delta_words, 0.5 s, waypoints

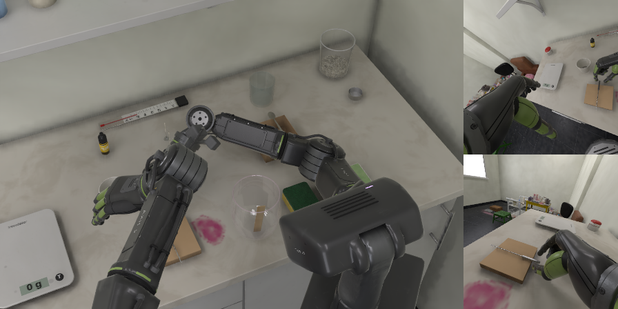R -169 1207 891, -2 84 -54, -88 -27 -39, 9, tips 15 29 125, 15 64 126, 6 43 74, -10 40 66, -22 39 60. L -173 937 670, 0 100 0, 93 0 -37, 96, tips 15 12 123, 21 -106 124, 4 -106 125, -13 -107 122, -28 -104 102. Camera 2148, -1 75 66, 100 1 0

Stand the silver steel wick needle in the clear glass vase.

R down 1 away 1 tipaway 0 close 1t500501499i500499499m500500500r500500500l500500500 L left 1 up 42 away 1 tipaway 0
